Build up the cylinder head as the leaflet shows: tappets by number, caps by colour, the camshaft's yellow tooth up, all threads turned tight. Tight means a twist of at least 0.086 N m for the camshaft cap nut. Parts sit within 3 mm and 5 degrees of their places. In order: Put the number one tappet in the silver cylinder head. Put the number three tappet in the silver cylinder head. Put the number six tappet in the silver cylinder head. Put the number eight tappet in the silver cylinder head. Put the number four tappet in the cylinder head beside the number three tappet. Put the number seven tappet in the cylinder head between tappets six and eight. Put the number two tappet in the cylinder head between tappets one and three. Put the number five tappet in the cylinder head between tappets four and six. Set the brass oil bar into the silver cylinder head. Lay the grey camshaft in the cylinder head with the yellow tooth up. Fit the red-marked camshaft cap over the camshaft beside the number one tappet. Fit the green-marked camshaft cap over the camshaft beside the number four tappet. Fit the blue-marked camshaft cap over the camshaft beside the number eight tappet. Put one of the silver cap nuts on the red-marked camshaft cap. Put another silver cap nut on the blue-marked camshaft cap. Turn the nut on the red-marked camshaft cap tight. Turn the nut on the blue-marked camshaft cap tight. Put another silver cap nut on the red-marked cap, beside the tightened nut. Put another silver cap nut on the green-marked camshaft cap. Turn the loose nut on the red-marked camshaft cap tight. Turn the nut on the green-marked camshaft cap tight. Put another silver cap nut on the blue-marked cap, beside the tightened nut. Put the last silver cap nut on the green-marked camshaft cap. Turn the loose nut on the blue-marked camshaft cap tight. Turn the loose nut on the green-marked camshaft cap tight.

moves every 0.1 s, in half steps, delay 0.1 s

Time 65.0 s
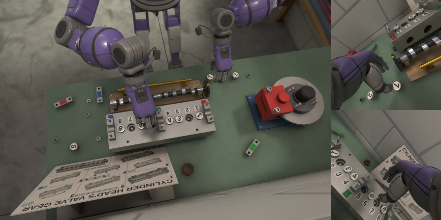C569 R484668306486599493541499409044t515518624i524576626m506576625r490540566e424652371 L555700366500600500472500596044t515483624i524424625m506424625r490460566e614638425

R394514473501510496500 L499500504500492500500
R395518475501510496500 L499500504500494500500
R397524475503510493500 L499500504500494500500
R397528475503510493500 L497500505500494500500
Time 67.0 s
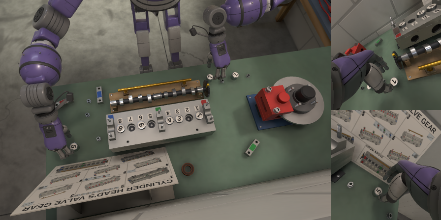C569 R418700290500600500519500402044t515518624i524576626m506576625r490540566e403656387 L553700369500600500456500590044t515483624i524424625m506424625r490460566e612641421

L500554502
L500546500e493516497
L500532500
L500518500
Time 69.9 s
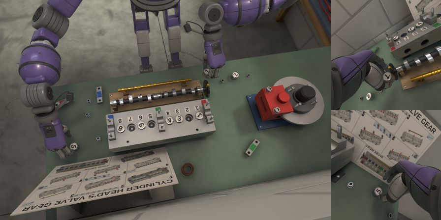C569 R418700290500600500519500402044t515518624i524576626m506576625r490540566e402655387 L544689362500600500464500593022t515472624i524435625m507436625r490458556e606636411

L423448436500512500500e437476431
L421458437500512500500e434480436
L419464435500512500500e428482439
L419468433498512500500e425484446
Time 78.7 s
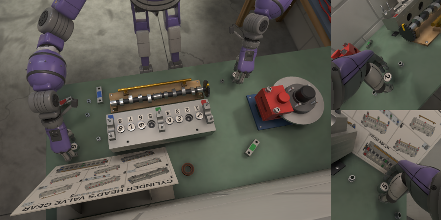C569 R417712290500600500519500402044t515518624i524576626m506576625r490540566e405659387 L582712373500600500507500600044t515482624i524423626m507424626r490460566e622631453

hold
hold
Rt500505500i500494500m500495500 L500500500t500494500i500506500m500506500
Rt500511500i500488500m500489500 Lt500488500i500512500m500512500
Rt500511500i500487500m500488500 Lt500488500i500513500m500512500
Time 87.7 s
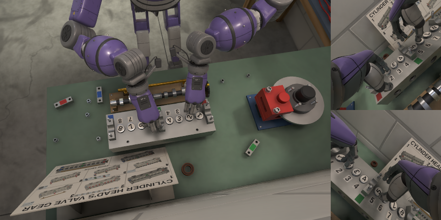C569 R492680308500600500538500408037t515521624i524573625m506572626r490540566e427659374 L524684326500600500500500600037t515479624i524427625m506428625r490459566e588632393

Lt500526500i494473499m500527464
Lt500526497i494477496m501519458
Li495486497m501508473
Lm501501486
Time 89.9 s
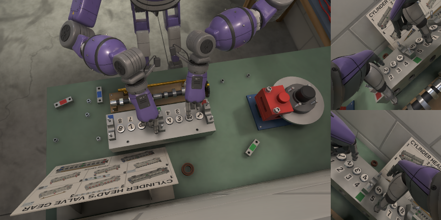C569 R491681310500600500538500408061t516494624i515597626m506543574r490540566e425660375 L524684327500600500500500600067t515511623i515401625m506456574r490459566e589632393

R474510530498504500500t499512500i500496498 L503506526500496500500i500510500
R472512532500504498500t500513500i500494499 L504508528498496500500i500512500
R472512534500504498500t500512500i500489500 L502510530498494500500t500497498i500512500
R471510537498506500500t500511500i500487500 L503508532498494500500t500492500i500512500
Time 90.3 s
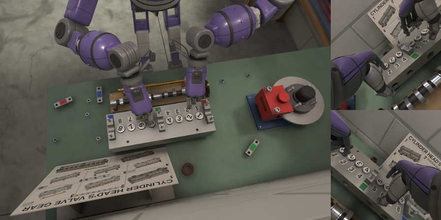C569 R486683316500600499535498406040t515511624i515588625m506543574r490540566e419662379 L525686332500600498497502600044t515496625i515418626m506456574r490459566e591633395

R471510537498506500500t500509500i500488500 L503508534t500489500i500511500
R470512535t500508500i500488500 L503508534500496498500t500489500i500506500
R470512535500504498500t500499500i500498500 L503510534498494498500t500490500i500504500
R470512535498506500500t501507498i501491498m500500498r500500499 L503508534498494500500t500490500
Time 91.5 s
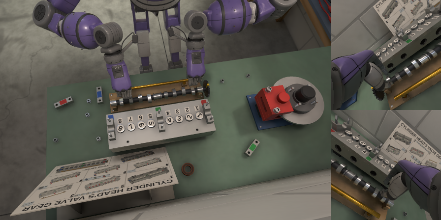C569 R468690338501600494524494403007t515531623i516563624m506544573r490540565e396663399 L527691353501600494485506599008t516471623i516440624m506456573r490459565e596638401

R472510534498506500500 L503508532498496500500
R472512534 L502508528498496500500
R474512530500504498500 L501508526500496500500e500504502
R479508525500504498500 L503506522500496498500
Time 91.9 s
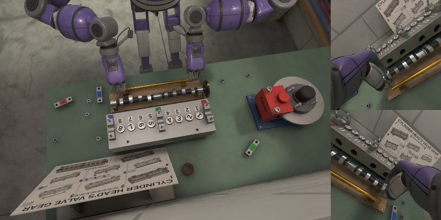C569 R462692345501600493521493403013t515527625i515567625m506544574r490540566e389659407 L528692359501600493482507598014t515473624i515433625m506456574r490459566e597640402

R489504515 L503502514
L501502506
R500500500
hold
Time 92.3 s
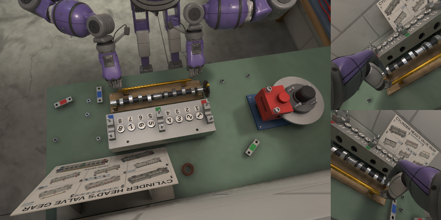C569 R459693349502600493519492402013t515527625i515567625m506544574r490540566e386656410 L528693363502600492481508598014t515473624i515433625m506456574r490459566e597641403

R500504500 L500504500
R500528500 L500526500
R500552500 L500550500
R500556500 L500556500
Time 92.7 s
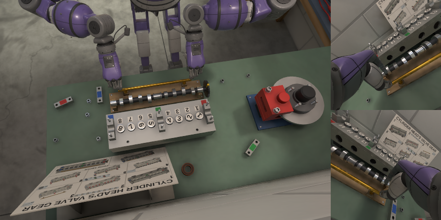C569 R459695349502600493519492402013t515527625i515567625m506544574r490540566e386656411 L528695362502600492481508598014t515473624i515433625m506456574r490459566e597642403

R500546500498500500500 L500546500e497520507
R500530500 L500530500e498510502
R500520502 L500518500e500506502
R500510500 L500510500e500504502
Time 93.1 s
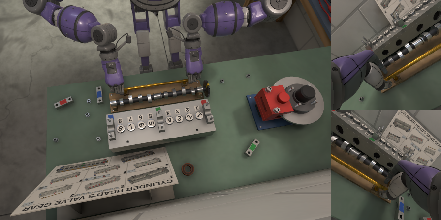C569 R459705349502600492519492402013t515527625i515567625m506544574r490540566e387660414 L528705362502600492481508598014t515473624i515433625m506456574r490459566e596646404

hold
hold
Rt500505499i500499500 Lt500496500i500501500
Rt500507499i500496500 Lt500494500i500504500
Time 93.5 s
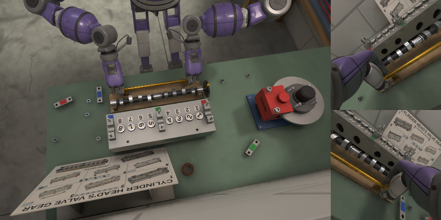C569 R459706349502600492519492402013t515527625i515567625m506544574r490540566e387660414 L528706362502600492481508598014t515473624i515433625m506456574r490459566e596647404

Rt500506500
Rt500504500i500496500 Lt500495500i500504500
Rt500503500i500496500 Lt500496500i500504500
Rt500504500i500496500 Lt500496500i500504500
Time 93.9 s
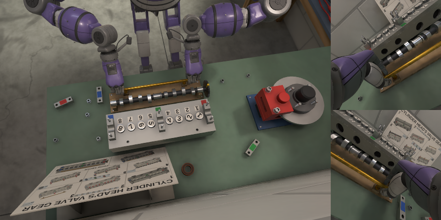C569 R459706349502600492519492402004t515534624i516563625m506544574r490540566e387660414 L528706362502600492481508598005t515466624i515437625m506456574r490459566e596647404

Rt500504500i500496500 Lt500496500i500504500
Rt500502500 Lt500495500i501504500
Rt501505498i501494498m500500499 Lt501495498i501505498r500500499
Rt501511496i502488496m500500497r500500497 Lt501489496i502511496m500500497r500500497
Rt502516494i503484494 Lt502484493i503516493
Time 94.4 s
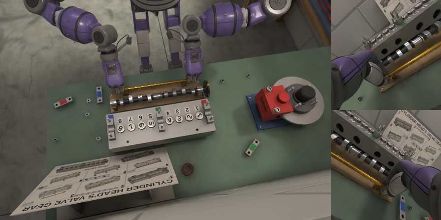C569 R459706349502600492519492402001t515536625i516560626m506544574r490540566e387660414 L528706362502600492481508598000t515463625i516440626m506456574r490459566e596647404

Rm500500497r500500497 Lm500500497r500500497
Rt502517494m500500497r500500497 Lt501484494i502516494m500500497r500500497
Rt501516494i502484494m500500497 Lm500500497
Rm500500497r500500497 Lm500500497r500500497
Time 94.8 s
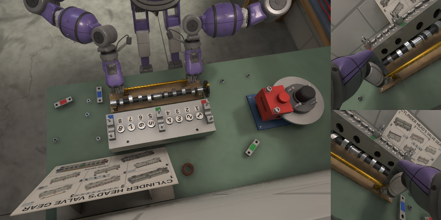C569 R459706349502600492519492402000t515537624i516559625m506544570r490540562e387660414 L528706362502600492481508598000t516463624i516441625m506456570r490459562e596647404

R500498500 L500498500
R500488500m500500497r500501497 L500486500t502484494m500500497r500499497
R500474500 L500472500
R501456496t502516494m500500497r500501498 L500458498
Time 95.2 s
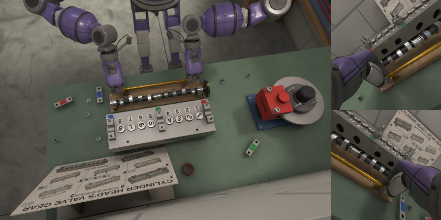C569 R459705349502600492519492402000t515537624i516559625m506544567r490540559e387660414 L528705362502600492481508598000t515463624i516441625m507456567r490459559e596647404

R502442491 L500446492m500500497r500499498
R504430473m500500497r500501499 L504430473e505456487
R507426456 L507424454e505448485
R511432434 L509432435e501452485
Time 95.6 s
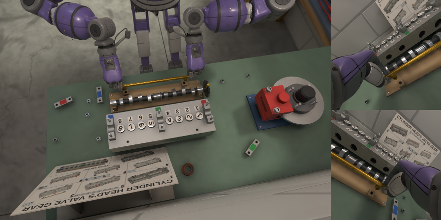C569 R459694346502600492519492402000t515537624i516559625m506544564r490542557e387658410 L528694360502600492481508598000t515463624i516441625m507456564r490458556e597641403

R513440424m500501499r500501499 L511442424e498460488
R515452415 L513452414e493468487
R514460411 L514458409e488474484
R515468407 L515466407e484480481
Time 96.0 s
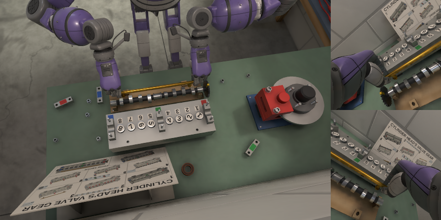C569 R462682331502600492519492402000t515537624i516559625m507545562r490543556e395659397 L531682345502600493481508598000t515463624i516441625m507456563r490458556e596632400

R515474405 L515472405e479482480
R515480405 L515480403e473486477
R515486403 L515486403e468490476
R516494401 L514494401498500500500e462496473
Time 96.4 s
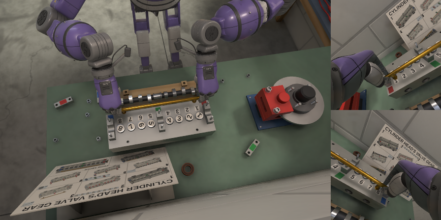C569 R464676312502600493519493402000t515537624i516559625m507545562r490543556e406658385 L534676326502600493481507598000t515463624i516441625m507456563r490458556e592628395

R515504407 L513502407e460502474
R511524426 L512524428e465512479
R506542452 L507540454
R503534477 L502532479
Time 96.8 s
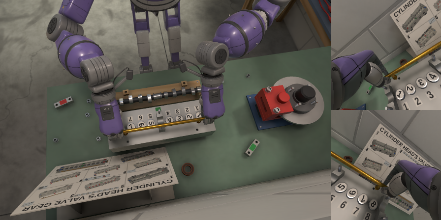C569 R467677294502600493520493402000t515537624i516559625m507545562r490543556e417656376 L537677307502600493481507598000t515463624i516441625m507456563r490458556e584628390

hold
L500502500
hold
L500502500
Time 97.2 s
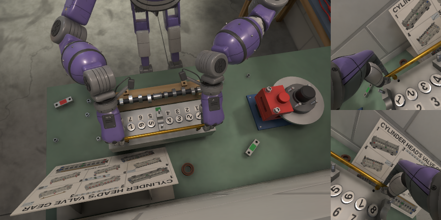C569 R468681291502600492519492402000t515537624i516559625m507545562r490543556e419657376 L537680304502600492481508598000t515463624i516441625m507456563r490458556e582631389

R500504500 L500504500
R500508500 L500508502
R500512502502500502500 L500512502
R500512502 L500512500502500502500
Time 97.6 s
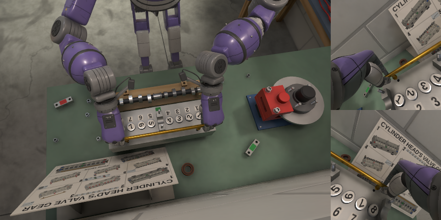C569 R468682291502600492519492402000t515537624i516559625m507545562r490543556e419658376 L537682304502600492481508598000t515463624i516441625m507456563r490458556e582631389

R500510500 L500512500
R500510500 L500512500
R500508502
R500506502 L500506500
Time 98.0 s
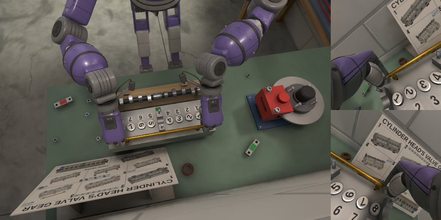C569 R468684291501600493519493402000t515537624i516559625m507545562r490543556e420658376 L537684304501600493481507598000t515463624i516441625m507456563r490458556e582632389

R500504500
R500504500502500500500
L500502500
R500502500
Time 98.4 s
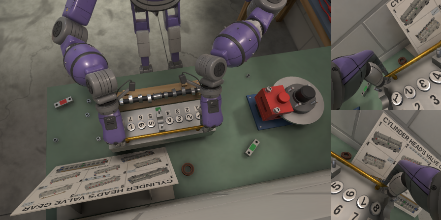C569 R468685291501600493519493402000t515537624i516559625m507545562r490543556e420659376 L537685304501600493481507598000t515463624i516441625m507456563r490458556e582633389

L500504500
R500504500
R500506502 L498506500
R500510502 L498508500
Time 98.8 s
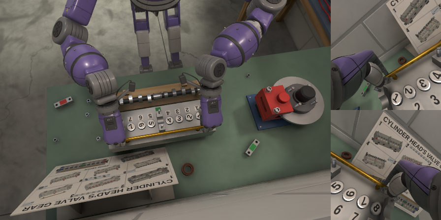C569 R468685291501600494519494402000t515537624i516559625m507545562r490543556e420659376 L537686304501600493481507598000t515463624i516441625m507456563r490458556e582633389

R500512500 L500510502
L500506500
L500504500
L500500500
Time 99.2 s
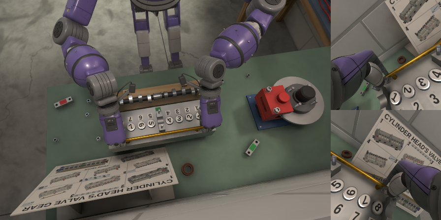C569 R468688291501600494519494402000t515537624i516559625m507545562r490543556e420659377 L537687305501600493481507598000t515463624i516441625m507456563r490458556e582634389

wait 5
Rt501512496i502487495 Lt502487496i502513496m500499500r500499500
Rt501505499i501495499 Lt501495499i501505499r500499500
Rt500499500i500501500 Lt500501500i500499500m500501500r500501500
Rt500499500i500501500 Lt500501500m500501500r500501500
Rt500498500i500502500 Lt500502500i500498500
hold
hold
Rt500499500m500500501 Lt500502500m500500502r500500502
Rt500498500m500500502r500498505 L500498500t500502500m500500504r500501505
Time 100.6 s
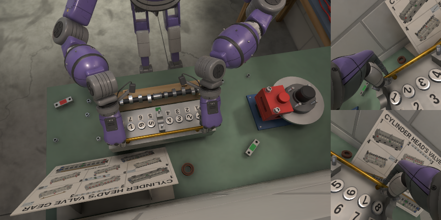C569 R468687291501600494519494402004t515534624i516562626m507545562r490543556e420659377 L537687305501600493481507598004t515466624i516438625m507456563r490458556e582634389

R500490500t500498500m500499507r500497506 L500490498t500502500m500500508r500502506
R500482498t500502500i500497500m500498511r500498509 L500482498t500497500i500502500m499500509r500502508
R500482498t500505500i500495500 L500484498t500495500i500505500m499500507
Ri500494500r500500504 Lt500495500
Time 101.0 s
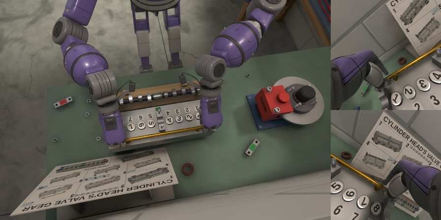C569 R468685291501600494519494402003t515534624i516560626m507543571r490540564e420659376 L537685304501600493481507598003t515466624i516439626m506457572r490460564e582634389

Rt500504500i501494500 Lt500495500i500505500
Rt500504500i501494500 Lt500496500i501505500
Rt500504500i501495499 Lt500495500i501505500
Rt500504500i500497499 Lt500498499i500503499
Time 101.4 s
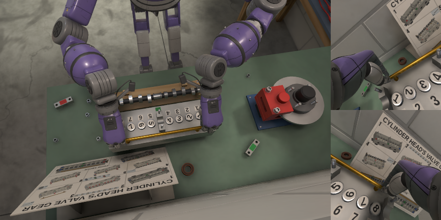C569 R468685291501600494519494402000t515539624i516554626m507543574r490540566e420658376 L537685304501600493481507598000t515460625i516445626m506457574r490460566e582633389

R500506500t501505498i501492497 L500506500t501491497i501509497m500500499r500499499
R500514500t501507497i502490497m500500498r500500498 L500512500m500500497r500499498
R500518500 L500516500t501491497i502509497r500500497
R500522500t501508498m500500497r500500497 L500522500t501493498i501507498m500500497r500500498
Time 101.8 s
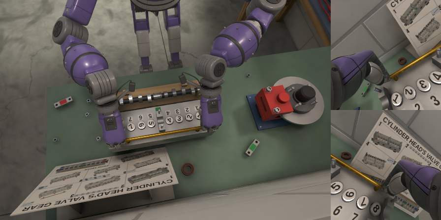C569 R468685291501600493519493402000t515540624i517552626m507543573r490540565e420659376 L537685304501600493481507598000t515458624i516448625m506457572r490459564e581633389

R500524500t501509497i501490496 L502522500
Rt501507498i501492497m500501498r500501498
Lr500500499
Rm500500499
hold
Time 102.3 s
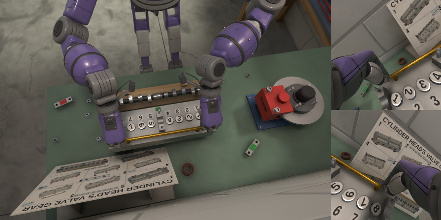C569 R468685291502600492519492402000t515541624i517551626m507544570r490541562e420659377 L537685304501600492481508598000t515458624i516448626m506457570r490459562e581634389

hold
R500494502 L500492500
R502470510m500500501 L497470507504500499500
R506464540t500500499i499498499m500500502r500500501 L485462534504500499500t501499499i501502499m500500501r500500501
R510470576502500500500t500490500i498511500m500500503r500499503 L470470570t500510500i499490500m500500503r500500503e523480512
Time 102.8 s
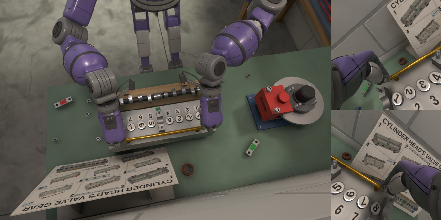C569 R468682292501600494519494402000t515541624i517551626m507543570r490541562e420658376 L536682305501600494481506598000t515458624i516448626m506457570r490459562e582633389

R513496600504500501500t500483500i498519500m500500504r500499504 L461496590504500501500t500518500i498482500m500500504r500500504
R515510601504500501500i499518500 L458510591504500501500i498483500
R515524599506500501500t500490500i499511500 L459524588506500501500t500511500
R512528598506500501500 L461528588e508514507
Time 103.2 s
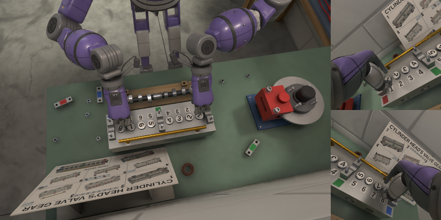C569 R471681311501600495519495402016t515525624i515569625m507543574r490540566e413661382 L529681323501600496481505598016t515475624i515431626m506457574r490460566e586632392

R512532598 L461534588504500501500i500499500e503516504
R514538595504500501500e473518536 L461538586504500501500e496522503
R511546582506500501500 L466546572506500501500e492530502
R509548563 L473548557e490530502
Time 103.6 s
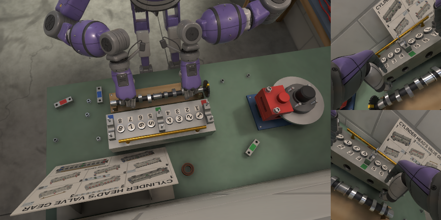C569 R473688331500600498519498402020t515522624i515571625m507543574r490540566e407666390 L521688341500600498481502598020t515478624i515429626m506457574r490459566e587636393

R506534538504500501500 L484534532504500501500
L494514511
hold
hold
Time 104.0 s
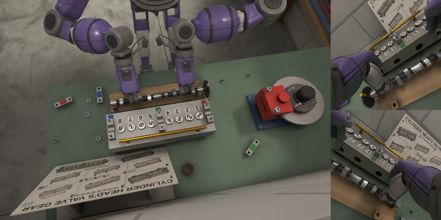C569 R474694338500600500519500402020t515522624i515571625m507543574r490540566e405668394 L518694346500600500481500598020t515478624i515429626m506457574r490460566e586640393

L500500500
R500502500
R500516500 L500514500
R500542498 L500540498
R500558498 L500558498
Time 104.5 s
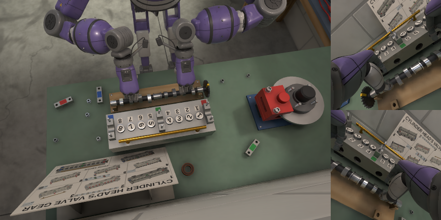C569 R474695338500600500519500402020t515522624i515571625m507543574r490540566e405668395 L518694346500600500481500598020t515478624i515429626m506457574r490460566e586640393

R500552498 L500552498
R500538500 L500538500
R498524500 L500524500
R500514500 L500514500e498500498
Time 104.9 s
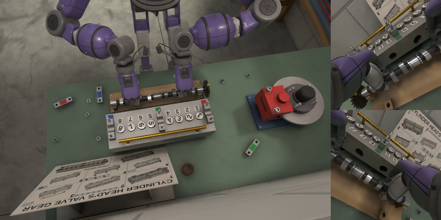C569 R474705337500600500519500402020t515522624i515571625m507543574r490540566e405671398 L518704346500600500481500598020t515478624i515429626m506457574r490459566e585646395

L500506500
hold
hold
Rt500505500i500494500 Lt500495500i500506500
Rt500511500i501489500 Lt500489500i500512500
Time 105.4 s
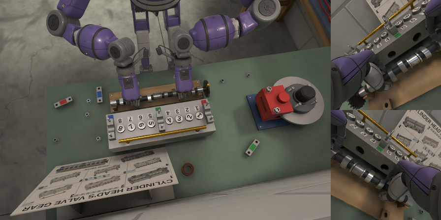C569 R474706337500600500519500402020t515522624i515571625m507543574r490540566e405672399 L518706346500600500481500598020t515478624i515429626m506457574r490459566e585646394

Rt500511500i501488500 Lt500488500i501513500
Rt500510500i500494500 Lt500490500i501507500
Rt500503499i500494498 Lt500497499i501508498
Rt501515494i503482493m500500497r500500498 Lt502484494i503520492m500500498r500500498
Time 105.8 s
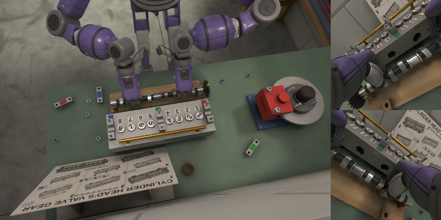C569 R474706337500600500519500402007t515531625i515562626m507543574r490540566e405672399 L518706346500600500481500598007t515469625i516438627m506457574r490459566e585646394

Rt503526488i506470486r500500497 Lt503473488i505531485m500500497r500500497
Rt504530486i507468484m500500497r500500497 Lt504469486i507532483m500500497r500500497
Rt503531486i506468484m500500497r500500497 Lt504467485i507533483m500500497r500500497
Rm500500497r500500497 Lt503468486m500500497r500500497
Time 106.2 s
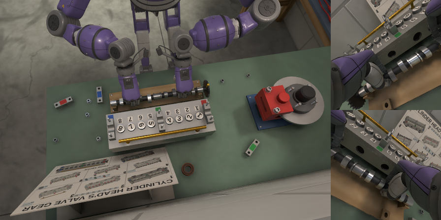C569 R474707337500600500519500402004t515533623i516560625m507544571r490540563e405672399 L518707346500600500481500598005t515468624i516440626m506456571r490459563e585646395

Rt503530487m500500497r500500497 Lm500500497r500500497
Rm500500497r500500497 Lm500500497r500500497
hold
Rm500500497r500501497 Lt504468486m500500497r500499497
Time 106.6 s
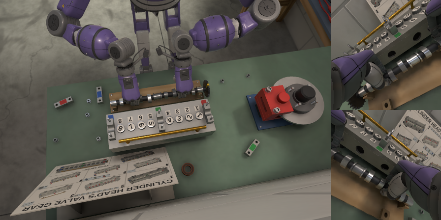C569 R474707337500600500519500402004t515533624i516560625m507544567r490540559e405672399 L518707346500600500481500598005t515468624i516440626m506456568r490459559e585646395

hold
R500496502m500500497 L500496500m500500497
R502494502m500501498r500501499 Lr500499499
hold
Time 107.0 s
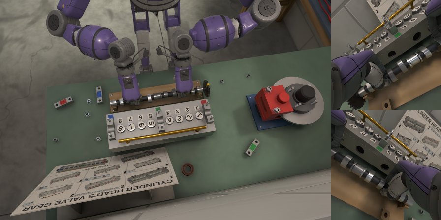C569 R474707337500600500519500402004t515533624i516560625m507544564r490541557e405672399 L518707346500600500481499598005t515468624i516440626m506456565r490458557e585646395

Lm500499498r500499499
Rt504530487m500500499r500501499
R500494502 L500494502
R500482502 L500482502
R500468500 L500468500
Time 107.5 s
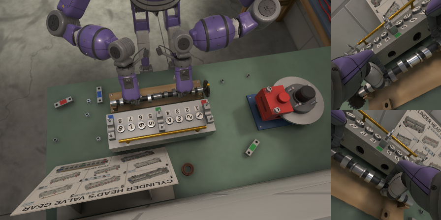C569 R474707337500600500519500402005t516532624i516560625m507545563r490543555e405672399 L518706346500600500481500598006t515468624i515440626m506455562r490457556e585646395

R500448498 L498448498
R501432496 L499432494
R503416485 L501410484e501454487
R506408470 L504400469e499444486
